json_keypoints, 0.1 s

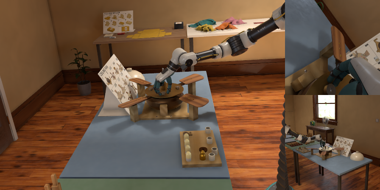R 438 -667 890, -2 -9 -100, 92 -39 2, 32, tips 15 23 125, 24 70 125, 6 70 125, -10 40 66, -21 39 59. Base. Camera 1436 533 1524, -54 -75 -38, -79 61 -9
{"arm": {"points": [440.4, -655.9, 1009.8, 413.7, -656.8, 890.0, 461.9, -677.1, 890.8], "thumb": [15.4, 22.8, 124.7], "index": [23.8, 69.9, 124.9], "middle": [6.4, 70.3, 125.2], "ring": [-9.8, 40.0, 66.2], "little": [-21.4, 39.0, 59.4]}, "base": [0.0, 0.0, 0.000]}

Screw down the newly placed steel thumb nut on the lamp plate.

{"arm": {"points": [436.1, -656.0, 1010.6, 412.1, -665.0, 890.6, 463.7, -670.7, 891.9], "thumb": [15.3, 23.2, 124.7], "index": [23.8, 69.7, 125.0], "ring": [-9.9, 40.2, 65.4], "little": [-21.3, 39.0, 58.9]}, "base": [-0.1, -0.1, 0.000]}
